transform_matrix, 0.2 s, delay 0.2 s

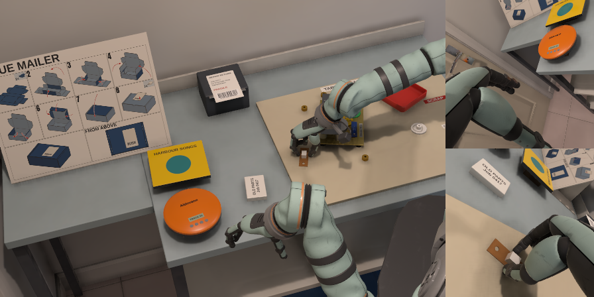R 438 -314 23, 0 0 -100, 97 24 0, 10, tips 12 24 105, 13 55 105, 5 38 54. L 391 102 194, 0 0 -100, -100 0 0, 81, tips 13 10 103, 18 -89 104, 3 -89 105. Base. Camera 83 775 1222, 33 -62 -71, -92 -39 -8
right matrix: -0.243 0.970 -0.001 0.438 0.970 0.243 0.002 -0.314 0.002 0.000 -1.000 0.023; gripper: 0.010; thumb: 0.012 0.024 0.105; index: 0.013 0.055 0.105; middle: 0.005 0.038 0.054
left matrix: -0.001 -1.000 -0.002 0.391 -1.000 0.001 0.002 0.102 -0.002 0.002 -1.000 0.194; gripper: 0.081; thumb: 0.013 0.010 0.103; index: 0.018 -0.089 0.104; middle: 0.003 -0.089 0.105
base: 0.000 0.000 0.000

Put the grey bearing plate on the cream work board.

right matrix: -0.243 0.970 0.000 0.438 0.970 0.243 0.001 -0.314 0.001 0.000 -1.000 0.031; thumb: 0.013 0.024 0.105; index: 0.012 0.055 0.105; middle: 0.005 0.037 0.061
left matrix: 0.000 -1.000 -0.001 0.391 -1.000 0.000 0.001 0.102 -0.001 0.001 -1.000 0.194
